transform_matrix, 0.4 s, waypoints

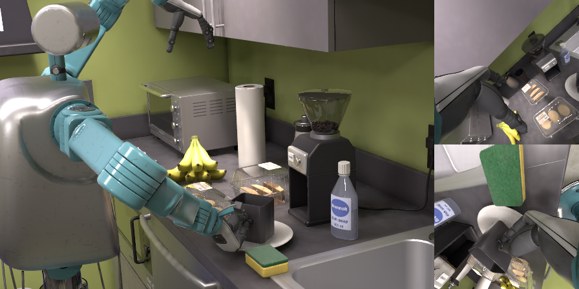R 407 -269 68, 78 62 6, 8 0 -100, 0, tips 14 37 124, 17 53 125, 4 52 125. L 409 29 466, 0 0 -100, -100 0 0, 96, tips 15 12 123, 21 -106 124, 4 -106 125. Camera -180 -1536 632, 37 89 -26, 92 -40 -5
right matrix: 0.617 0.075 0.783 0.407 -0.785 -0.001 0.619 -0.269 0.047 -0.997 0.059 0.068; gripper: 0.000; thumb: 0.014 0.037 0.124; index: 0.017 0.053 0.125; middle: 0.004 0.052 0.125
left matrix: 0.001 -1.000 -0.001 0.409 -1.000 -0.001 0.000 0.029 0.000 0.001 -1.000 0.466; gripper: 0.096; thumb: 0.015 0.012 0.123; index: 0.021 -0.106 0.124; middle: 0.004 -0.106 0.125

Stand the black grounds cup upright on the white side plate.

right matrix: 0.626 0.050 0.779 0.404 -0.779 -0.023 0.627 -0.270 0.049 -0.998 0.024 0.069; gripper: 0.006; thumb: 0.016 0.035 0.124; index: 0.021 0.057 0.125; middle: 0.002 0.055 0.125
left matrix: 0.000 -1.000 0.000 0.409 -1.000 0.000 0.000 0.029 0.000 0.000 -1.000 0.466
